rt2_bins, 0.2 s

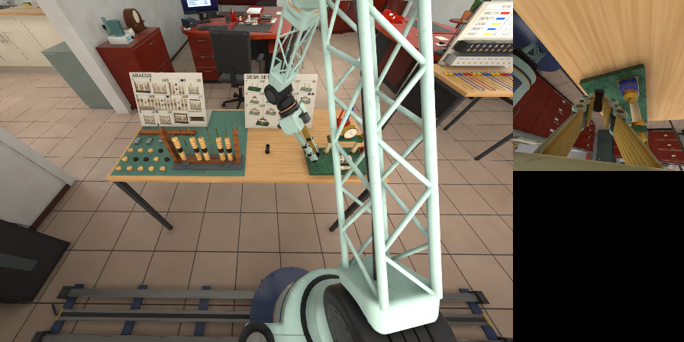R 634 -61 847, -31 -56 -77, 88 -47 0, 20. Base. Camera 55 211 1447, 62 1 -79, 1 -100 0

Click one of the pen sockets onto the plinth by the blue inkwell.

0 120 121 128 114 136 126 239 128 128 128
